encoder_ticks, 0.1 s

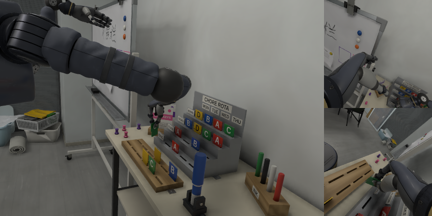R joints 65 49 -73 76 112 -66 -70, 563 -237 125, 1 5 -100, 9 99 5, 0, tips 14 39 124, 23 51 126, 7 53 125, -10 41 58, -21 40 52. L joints 61 23 -12 111 52 -87 72, 580 111 539, 25 -84 -49, -97 -20 -15, 96, tips 15 12 123, 21 -106 124, 4 -106 125, -13 -107 122, -28 -104 102. Torso joints 749. Base. Camera -267 -816 468, 81 53 -26, 56 -82 7
2785,2610,1213,2911,3326,1302,1250,0,14,39,124,23,51,126,7,53,125,-10,41,58,-21,40,52,2747,2315,1916,3315,2645,1062,2872,96,15,12,123,21,-106,124,4,-106,125,-13,-107,122,-28,-104,102,749,0,0,2048

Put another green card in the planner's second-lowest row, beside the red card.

2772,2699,1193,3014,3294,1465,1442,0,17,51,120,22,44,123,6,48,122,-10,41,57,-21,41,52,2748,2315,1916,3315,2645,1061,2872,96,15,12,123,21,-106,124,4,-106,125,-13,-107,122,-28,-104,102,749,0,0,2048
